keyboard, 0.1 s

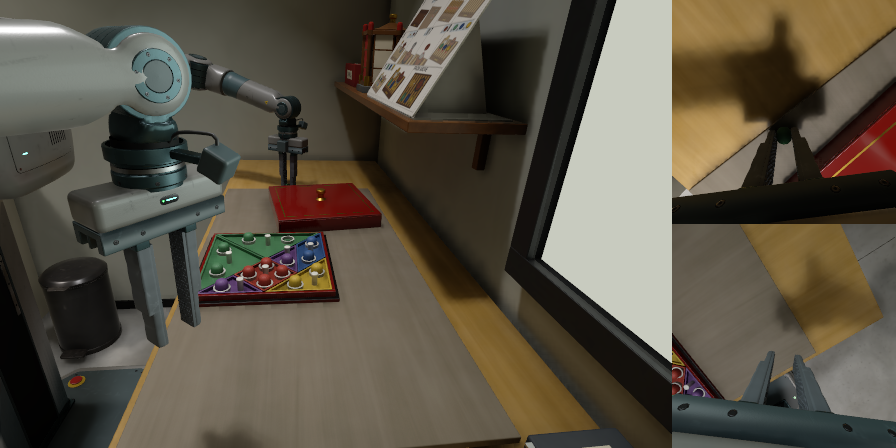R -169 277 343, 0 100 0, -55 0 -84, 31. L -150 413 1270, 0 100 0, 92 0 -40, 24. Base. Camera 1247, 2 40 92, 100 -4 0

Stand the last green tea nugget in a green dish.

L> r7 s1 x3
